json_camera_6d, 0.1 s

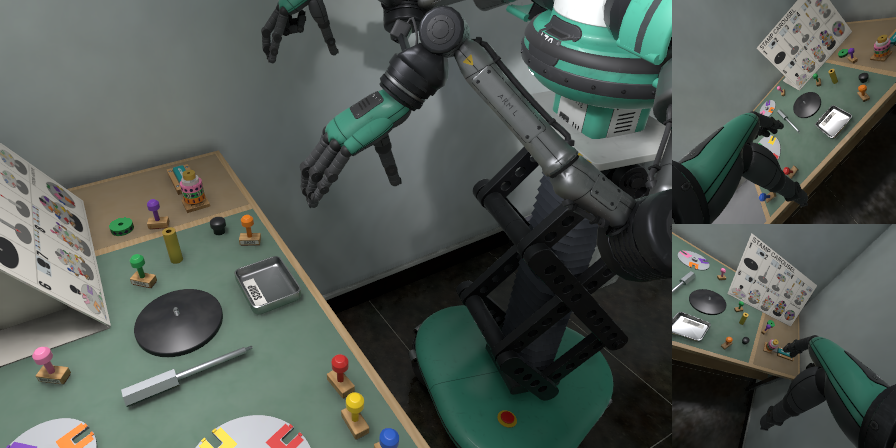R -63 -321 947, 3 80 60, -98 15 -15, 96, tips 15 -12 123, 24 105 124, 6 106 125, -10 40 66, -22 39 59. L 23 -54 688, 3 80 60, 98 -14 15, 96, tips 15 12 123, 21 -106 124, 4 -106 125, -12 -107 122, -28 -104 102. Base. Camera 640, -2 -80 -60
{"right": {"position": [-0.063, -0.321, 0.947], "rotation": [0.205, 0.587, -0.783, -0.978, 0.145, -0.147], "gripper": 0.096, "thumb": [0.015, -0.012, 0.123], "index": [0.024, 0.105, 0.124], "middle": [0.006, 0.106, 0.125], "ring": [-0.010, 0.040, 0.066], "little": [-0.022, 0.039, 0.059]}, "left": {"position": [0.023, -0.054, 0.688], "rotation": [-0.205, -0.588, 0.783, 0.978, -0.145, 0.148], "gripper": 0.096, "thumb": [0.015, 0.012, 0.123], "index": [0.021, -0.106, 0.124], "middle": [0.004, -0.106, 0.125], "ring": [-0.012, -0.107, 0.122], "little": [-0.028, -0.104, 0.102]}, "base": [0.000, 0.000, 0.000]}

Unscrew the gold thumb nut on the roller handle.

{"right": {"position": [-0.062, -0.321, 0.946], "rotation": [0.205, 0.587, -0.783, -0.978, 0.145, -0.147], "gripper": 0.096, "thumb": [0.015, -0.012, 0.123], "index": [0.024, 0.105, 0.124], "middle": [0.005, 0.106, 0.125], "ring": [-0.010, 0.040, 0.066], "little": [-0.021, 0.039, 0.060]}, "left": {"position": [0.024, -0.054, 0.687], "rotation": [-0.205, -0.588, 0.782, 0.978, -0.144, 0.148], "gripper": 0.096, "thumb": [0.015, 0.012, 0.123], "index": [0.021, -0.106, 0.124], "middle": [0.004, -0.106, 0.125], "ring": [-0.012, -0.107, 0.122], "little": [-0.028, -0.104, 0.102]}, "base": [0.036, -0.004, 0.059]}
